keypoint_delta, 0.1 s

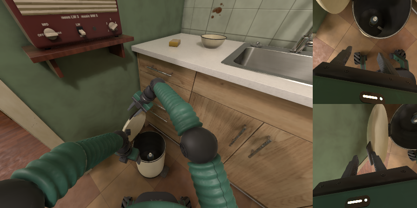R -144 490 486, -58 80 14, 69 58 -44, 40. L -137 650 269, 4 99 13, 96 0 -29, 78. Base. Head 0 41. Camera 1119, 0 66 75, 100 0 0

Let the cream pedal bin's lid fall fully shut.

R500500500500500500500500500 L473489465494502479494502479 E501500
